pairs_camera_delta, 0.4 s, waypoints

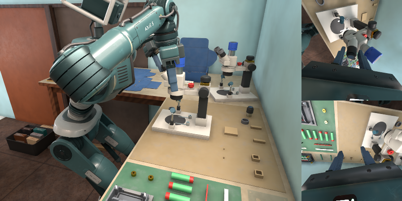R 67 -52 640, 18 89 41, -3 -41 91, 54. L 59 -141 856, 38 91 -17, 61 -39 -69, 39. Base. Camera 472, -1 -91 -41

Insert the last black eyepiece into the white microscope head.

R: position x=+0 y=+0 z=+0 rotation rx=+0.0 ry=+0.3 rz=+0.4 | L: position x=-16 y=-30 z=-5 rotation rx=+0.0 ry=+0.6 rz=-0.4 grip=+4 | base forward=+0 left=+0 turn_left=+0.0
